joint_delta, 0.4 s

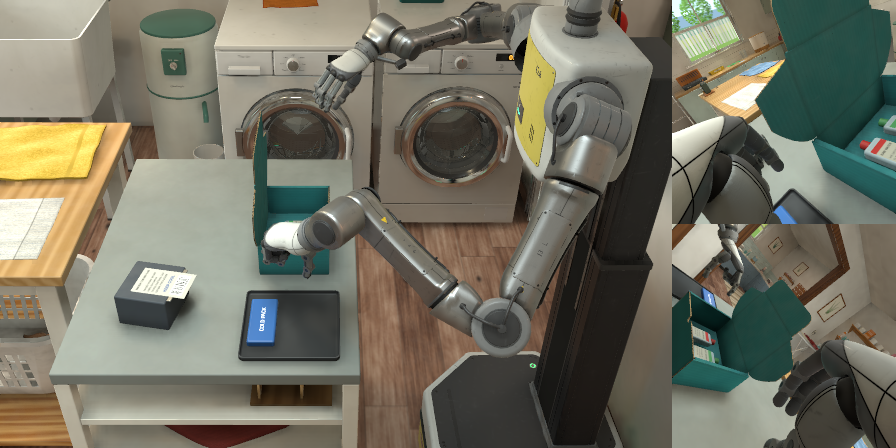R joints 1 72 -10 137 56 -39 1, 536 -314 208, 42 10 -90, 59 72 36, 32, tips 15 27 134, 25 75 135, 7 75 135, -11 75 131. L joints 23 35 -18 115 46 -72 18, 634 204 117, 3 -26 -96, -90 41 -14, 51, tips 11 -5 134, 16 -97 136, 7 -47 80, -11 -44 71. Torso joints 827. Base. Camera 565 1401 1084, -2 -81 -59, -100 2 0

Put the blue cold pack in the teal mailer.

R500500500500500500500501t500500500i500500500m500500500r500501500 L488490552451485490598500t500500500i500500500m500500500r500500499 B500500500
